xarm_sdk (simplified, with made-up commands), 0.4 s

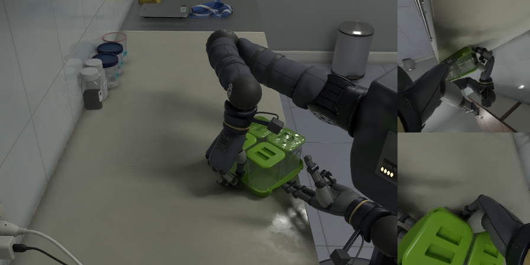R 351 -284 18, -38 3 -93, 92 -6 -38, 0, tips 15 39 124, 24 50 126, 6 51 125, -10 40 58, -22 40 53. L 318 -145 120, 2 -81 59, 28 57 77, 96, tips 20 13 123, 27 -143 97, 4 -155 100, -10 -38 59, -24 -37 54. Camera 981 257 710, -57 -60 -56, -73 69 0
right.set_servo_cartesian([350.5, -283.8, 17.6, -157.9, -0.1, 86.0])
right.set_gripper_position(0)
right.move_thumb(15.5, 39.4, 123.9)
right.move_index(24.4, 50.4, 125.6)
right.move_middle(6.4, 51.2, 124.6)
right.move_ring(-9.7, 40.2, 58.5)
right.move_little(-21.5, 40.2, 53.1)
left.set_servo_cartesian([317.6, -144.6, 119.9, 52.8, 13.7, -8.6])
left.set_gripper_position(850)
left.move_thumb(19.9, 13.0, 123.0)
left.move_index(26.6, -143.4, 97.4)
left.move_middle(4.3, -154.8, 100.0)
left.move_ring(-9.5, -37.5, 58.6)
left.move_little(-23.9, -37.0, 54.3)

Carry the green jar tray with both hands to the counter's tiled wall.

right.set_servo_cartesian([350.4, -283.4, 27.9, -159.7, 0.0, 86.0])
right.move_thumb(25.1, 90.3, 85.1)
right.move_index(14.1, 21.9, 108.5)
right.move_middle(3.3, 26.4, 107.3)
right.move_ring(-9.8, 41.1, 56.8)
right.move_little(-21.5, 41.3, 50.8)
left.set_servo_cartesian([317.3, -144.8, 128.1, 52.7, 13.7, -8.6])
left.move_thumb(20.2, 12.7, 123.3)
left.move_index(26.8, -144.0, 97.1)
left.move_middle(4.8, -153.5, 101.8)
left.move_ring(-9.4, -36.9, 59.3)
left.move_little(-24.7, -36.4, 55.1)
